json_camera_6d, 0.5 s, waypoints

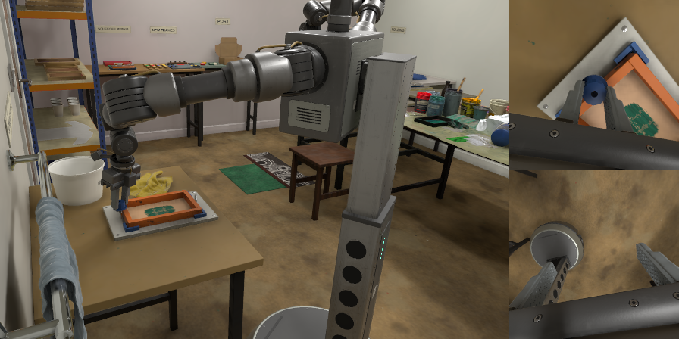R 219 -375 1758, -4 93 37, 49 -31 82, 110. L -409 100 1239, -20 87 44, 49 -31 82, 28. Base. Camera 643, 4 -93 -37
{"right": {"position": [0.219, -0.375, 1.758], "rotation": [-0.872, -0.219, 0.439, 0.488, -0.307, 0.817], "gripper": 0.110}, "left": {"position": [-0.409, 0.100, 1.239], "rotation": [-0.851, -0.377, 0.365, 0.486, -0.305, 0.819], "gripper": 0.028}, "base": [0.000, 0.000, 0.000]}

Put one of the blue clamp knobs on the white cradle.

{"right": {"position": [0.219, -0.375, 1.758], "rotation": [-0.871, -0.219, 0.439, 0.489, -0.306, 0.817], "gripper": 0.110}, "left": {"position": [-0.409, 0.108, 1.243], "rotation": [-0.851, -0.381, 0.362, 0.486, -0.311, 0.817], "gripper": 0.000}, "base": [0.000, 0.000, 0.000]}
